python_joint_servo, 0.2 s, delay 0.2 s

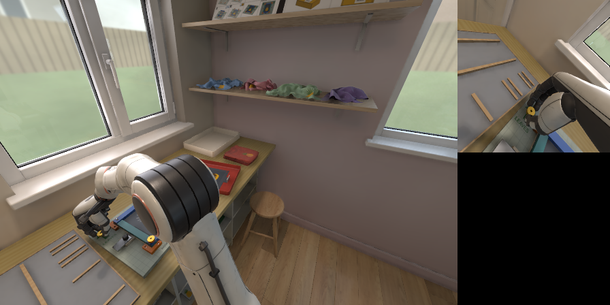R joints -7 17 101 23 37 -62, 676 157 850, 0 0 -100, 81 58 0, 20, tips 22 46 176, 34 87 178, 9 86 178, -14 57 93, -30 56 84. Torso joints 359. Base. Camera 9 95 1452, 64 -59 -49, -68 -73 0
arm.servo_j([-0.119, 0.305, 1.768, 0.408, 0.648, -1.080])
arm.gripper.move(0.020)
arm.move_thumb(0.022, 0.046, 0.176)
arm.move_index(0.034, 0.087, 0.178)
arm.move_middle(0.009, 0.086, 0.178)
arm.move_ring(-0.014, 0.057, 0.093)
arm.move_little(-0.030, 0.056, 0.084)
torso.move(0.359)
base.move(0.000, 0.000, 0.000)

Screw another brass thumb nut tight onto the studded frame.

arm.servo_j([-0.076, 0.331, 1.655, 0.407, 0.891, -1.384])
arm.gripper.move(0.003)
arm.move_thumb(0.022, 0.052, 0.175)
arm.move_index(0.033, 0.085, 0.177)
arm.move_middle(0.009, 0.082, 0.176)
arm.move_ring(-0.014, 0.057, 0.086)
arm.move_little(-0.029, 0.057, 0.079)
